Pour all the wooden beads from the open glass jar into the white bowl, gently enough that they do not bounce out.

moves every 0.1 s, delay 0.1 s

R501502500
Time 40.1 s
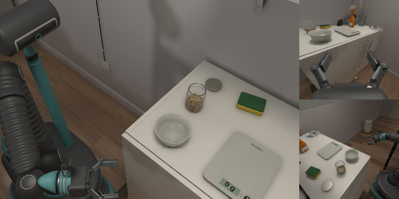C550 R479679332599507510511490401096e384659409

R501500503
R505499506500499501500
R511497513500498503500
R516495522500498505500
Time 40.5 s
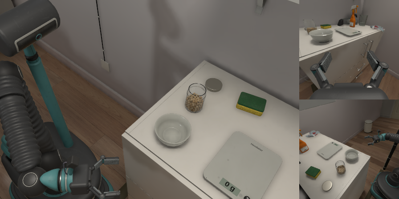C550 R481679335599508512512490401096e382659410

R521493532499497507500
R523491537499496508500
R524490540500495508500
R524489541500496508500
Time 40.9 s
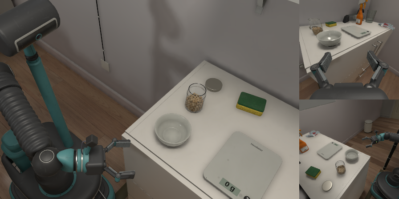C550 R490675350597518517519491402096e375660410

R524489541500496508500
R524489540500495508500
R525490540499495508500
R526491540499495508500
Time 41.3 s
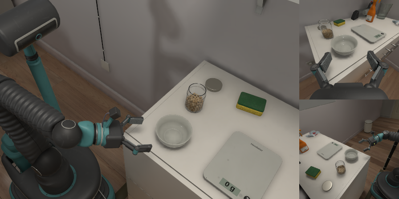C550 R500670368593530523526493404096e367661403

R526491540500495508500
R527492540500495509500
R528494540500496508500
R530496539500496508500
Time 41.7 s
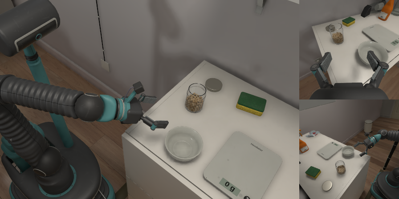C550 R511666386586542528533496406096e371658392

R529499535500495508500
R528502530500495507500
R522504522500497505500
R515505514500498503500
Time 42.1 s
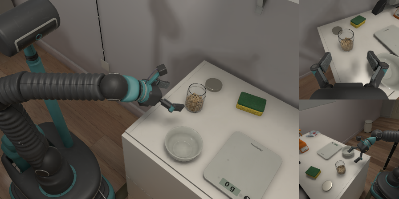C550 R523665401579552533539499408096e384656386

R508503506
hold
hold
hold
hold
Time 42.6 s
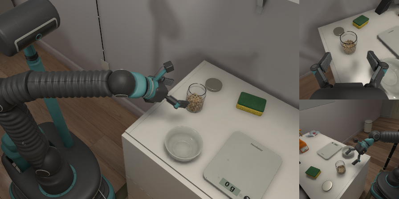C550 R526666404578553534540500408096e389655385

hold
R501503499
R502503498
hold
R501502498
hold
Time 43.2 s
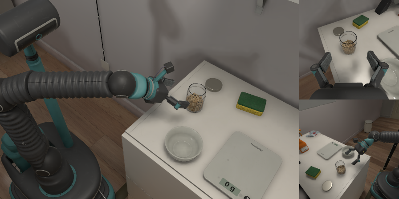C550 R526666403578553534540500408096e389655385

hold
R505508502
R510515504
R517521507501500499500
R522523509501500498500
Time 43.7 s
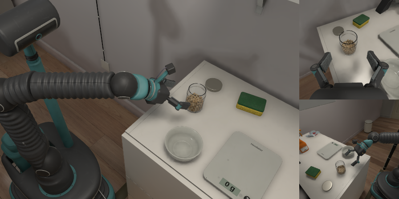C550 R528669404578553534540500408096e391655385

R526523511501500498500
R526521511
R523518509
R520514507
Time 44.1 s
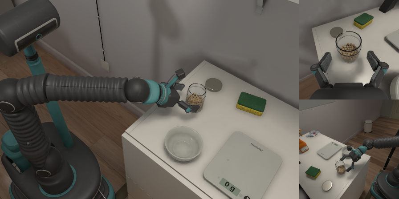C550 R538678409579551534540500408096e399655385

R514510505
R508507502
hold
R501502499
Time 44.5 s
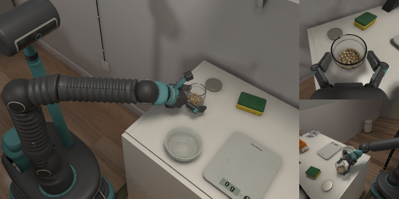C550 R544682412579550534540500408096e405656385

hold
R501502499
R501502499500499500460
R501502499500499500460
R501502498500500500460
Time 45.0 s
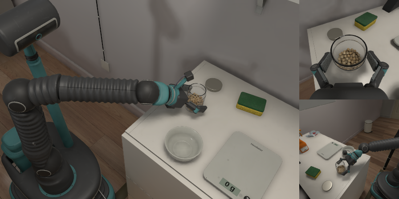C550 R544682412579550535540500409096e405656385

hold
hold
R500502499500500500460
R500502499500500500460
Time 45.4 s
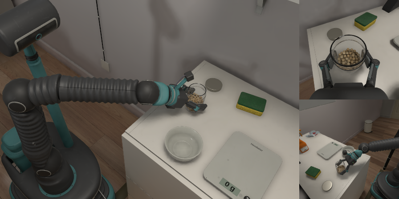C550 R544682412579550535540500408067e405656385

R501502499500500500490
R501501499500500500490
R501496498500500500490
R500488497
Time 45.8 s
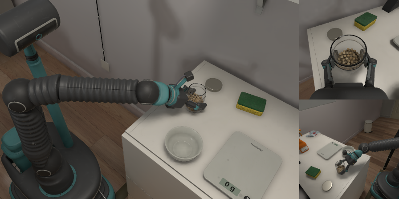C550 R544682412579550535540500408067e405656385

R498473493498500501500
R496460487496500502500
R493457477492500504500
R491462469489500505500
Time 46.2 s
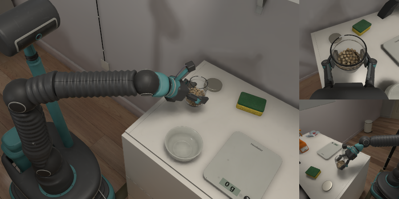C550 R543668408578553532540497409067e405656385

R489470463487500506500
R487478459486500506500
R485485455486501507500
R484491453486501507500
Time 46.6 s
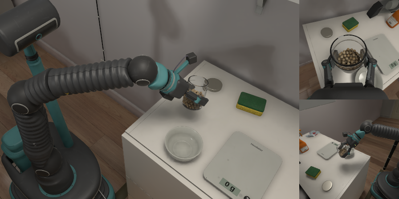C550 R537655392573565521541482411067e409656384

R485497452486500507500
R485502452486500507500
R485508452485500507500
R484512453485500507500
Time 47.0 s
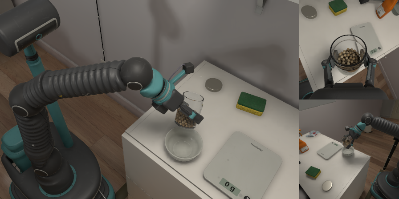C550 R530654372566575506543469416067e411656382

R484516454485500507500
R485520455485500507500
R487524458486500507500
R488526463487500506500
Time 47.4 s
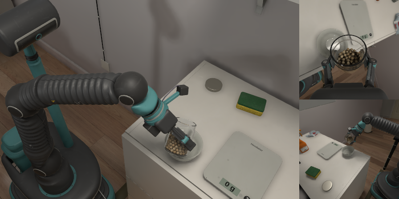C550 R523661352559580489547455424067e409656381

R491522473490500505500
R495515484493500503500
R499509493
R500503497499499501500
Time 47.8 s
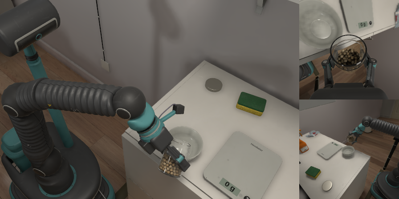C550 R520668342554581479549449430067e406656381

hold
hold
hold
hold
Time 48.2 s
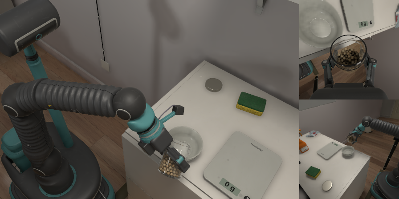C550 R520668342554581479550449430067e406656381

hold
R501501500
hold
R501501499498500501500
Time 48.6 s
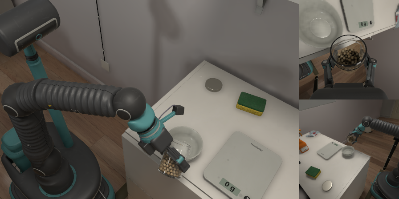C550 R520668342554581479550449430067e406656381

R501501499495500503500
R501502501490500505500
R501503501486500506500
R501504502484500507500
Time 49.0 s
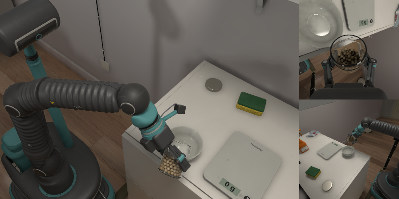C550 R520669342550581470553444436067e407656381

R501504502483500508500
R502504503483500508500
R502503503484500507500
R502501503485500506500
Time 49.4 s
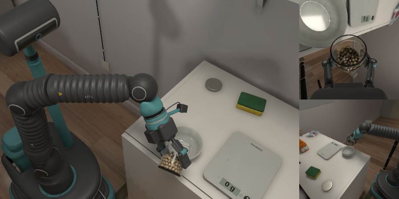C550 R520670343541576450560436451067e408656383

R502500502487500506500
R502499502490500505500
R502499502491501504500
R502499502491500504500
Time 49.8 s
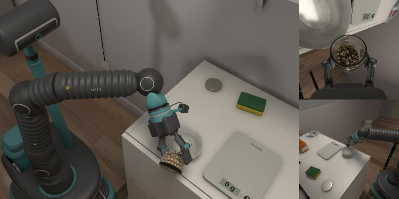C550 R521670344535569437565433463067e410656384

R502500501492500504500
R502500502492500504500
R502500502492500504500
R502500502492500504500
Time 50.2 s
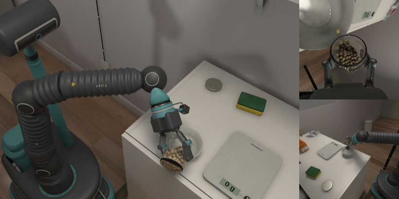C550 R521669345531562428569433472067e412657385

R502500502493500504500
R502500503492500504500
R502500503492500503500
R502500502492500503500
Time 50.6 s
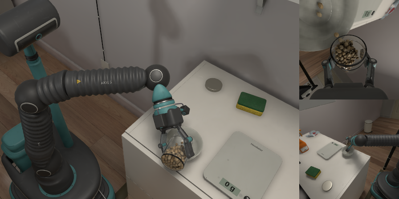C550 R522669347528555421572434480067e414657385

R502500502492500504500
R502500503492500504500
R503499503492500504500
R503498503493500504500
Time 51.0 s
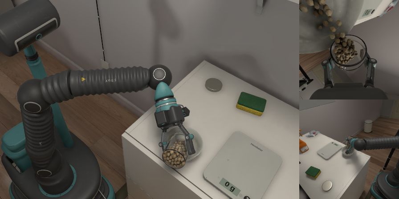C550 R522668348525547415576436488067e415657386

R502498503493500504500
R502496503492500503500
R503494503491500503500
R503492504491500504500
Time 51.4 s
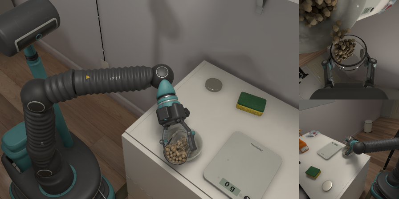C550 R523666349523538410579439495067e417658387

R503491504491500504500
R503491504491500504500
R503492504491500504500
R502494503492500504500
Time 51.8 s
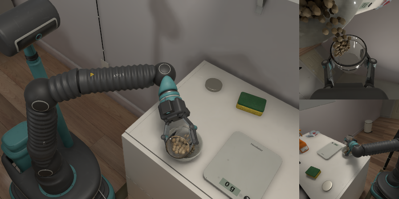C550 R524662351521527406583444503067e419658388

R501497501495501502500
R501499500498500501500
hold
R501501500500500500500
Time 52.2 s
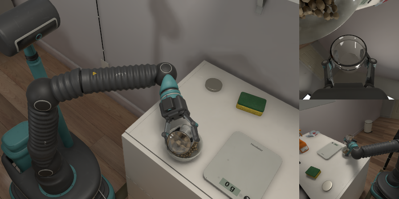C550 R524660352521521404584447506067e421659389

hold
hold
hold
hold
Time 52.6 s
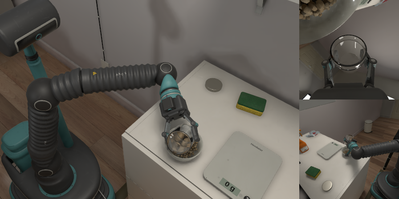C550 R524661352520521404584447506067e421659389

hold
hold
R500500500502500499500
R498500502506500498500
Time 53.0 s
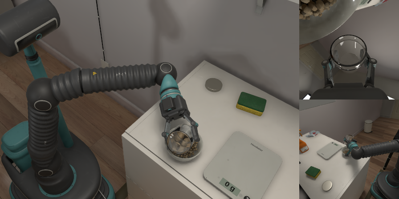C550 R524661352520522405584446506067e421659389

R496499505510500496500
R495498507514500494500
R495498509516500492500
R496499511517500492500
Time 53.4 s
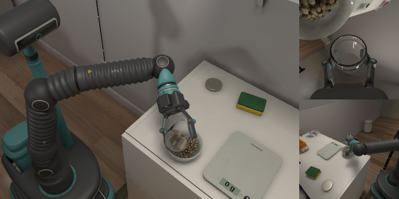C550 R522659355522536409580440496067e419658389

R497499513518500493500
R497499514518500492500
R498501515517500492500
R500501517517500492500
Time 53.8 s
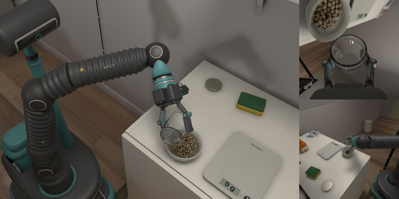C550 R520659361528555421572434479067e417658389

R503502518517500493500
R504503519517499493500
R506504521518499492500
R507503522518500492500
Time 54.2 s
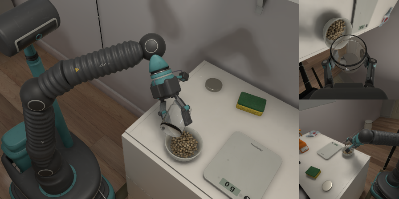C550 R521659370535570437565434463067e416657388

R509505523517500492500
R510506523517500492500
R510505523518500492500
R512506523518500492500
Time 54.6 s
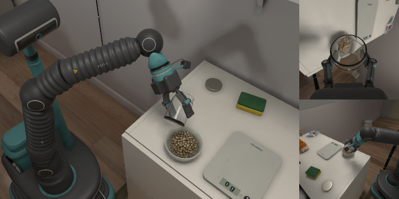C550 R525661380544579457557438445067e416657388

R513507524517499492500
R514508524517499492500
R514508523517500492500
R514509522517500492500
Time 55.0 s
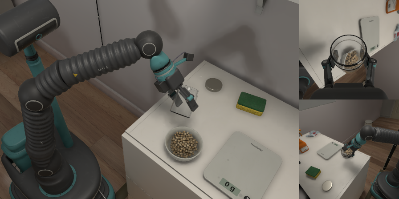C550 R530663391554581478550448431067e415657388

R514510521518499492500
R514510520518499492500
R513510519517500492500
R512511518517500492500
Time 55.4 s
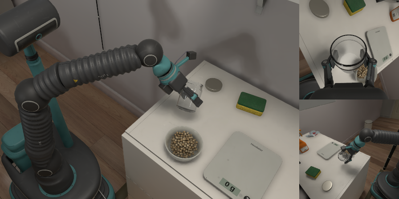C550 R536667400563578499545463419067e413657387

R511511516517499492500
R511511514517499492500
R510512512518499492500
R509513511518499492500
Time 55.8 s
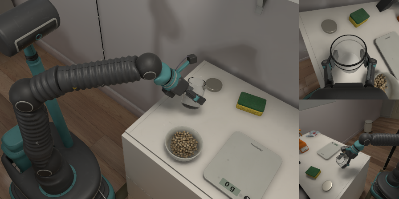C550 R541671407572568518541480411067e410656386

R507513509517500492500
R506515507516500492500
R504518504511500495500
R503519502506500497500
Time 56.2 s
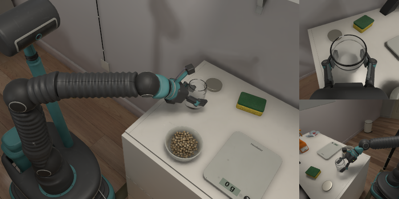C550 R544677411578553533540497408067e406656385

R502515501
R501510500
R500505499
hold
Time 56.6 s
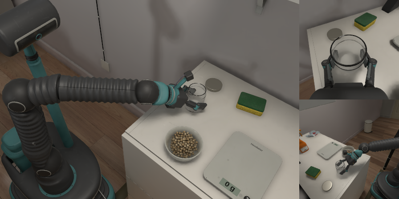C550 R544682412580550534540500408067e405656385

hold
hold
R501502499500500500529
hold
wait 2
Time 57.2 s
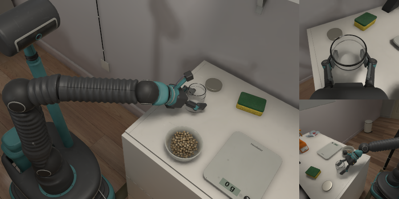C550 R544682412580550534540500408070e405656385

hold
hold
R498501498
R494498496
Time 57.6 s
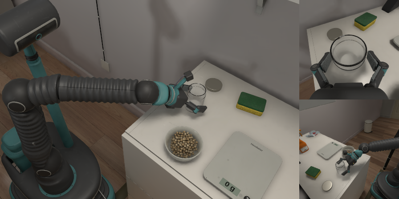C550 R544682412580550534540500408096e405656385

R488493493
R481487490
R476482487
R474479487
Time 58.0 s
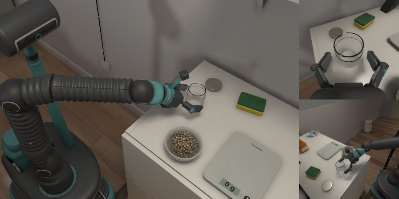C550 R539678410580550534540500408096e399655385

R476478488
R478476489
R482480491
R488486493
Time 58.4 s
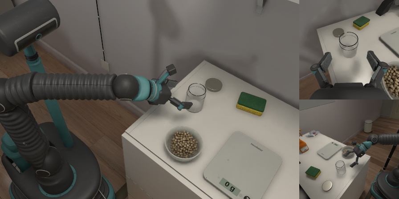C550 R528668405580550534540500408096e390655385

R495493496
R499498498
hold
hold
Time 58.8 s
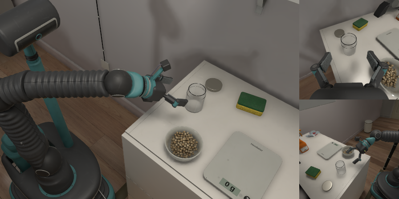C550 R524663403580550534540500408096e387656385

hold
hold
hold
hold
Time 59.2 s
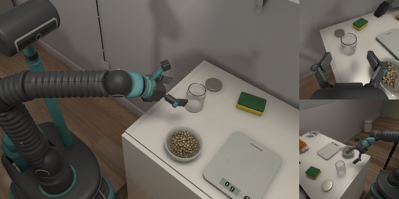C550 R524663403580550534540500408096e387656385

hold
hold
hold
hold
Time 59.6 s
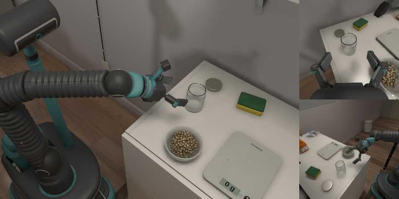C550 R524663403580550534540500408096e387656385

done
